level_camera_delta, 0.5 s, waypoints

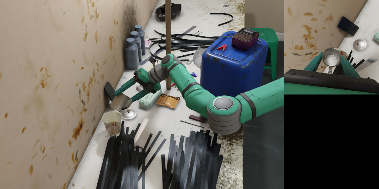R -135 950 1162, -79 61 1, 60 77 19, 74. Camera 1141, -3 63 78, 100 5 0

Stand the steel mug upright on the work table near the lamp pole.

R536483519520521503490
